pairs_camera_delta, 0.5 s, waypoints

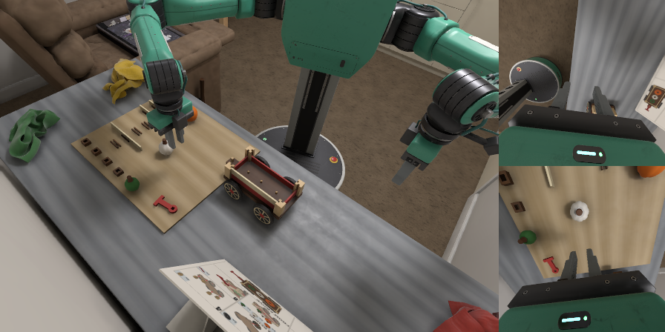R -205 -70 819, -6 63 77, 65 -56 51, 20. L 345 13 654, -8 63 78, -66 55 -51, 46. Camera 724, 6 -63 -78

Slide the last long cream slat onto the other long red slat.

R: position x=-173 y=-71 z=+67 rotation rx=+0.1 ry=+0.0 rz=+0.1 | L: position x=+0 y=+0 z=+0
